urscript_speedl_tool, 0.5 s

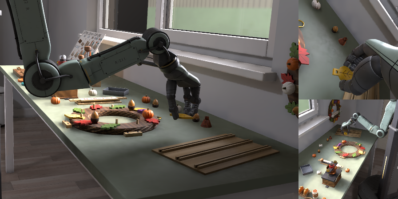R 124 299 1265, 9 99 -11, 76 0 65, 37, tips 20 28 149, 31 84 150, 8 84 150, -13 51 67. Base. Camera 380, 1 20 98, 100 -5 0

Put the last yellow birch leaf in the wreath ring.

speedl(in_tool([0.095, -0.094, -0.014, 0.15, 0.01, 1.10]), a=5)
rq_move(206)
set_thumb([0.000, 0.000, 0.000])
set_index([0.000, 0.000, 0.000])
set_middle([0.000, 0.000, 0.000])
set_ring([0.000, 0.000, 0.000])
set_base([0.000, 0.000, 0.000])
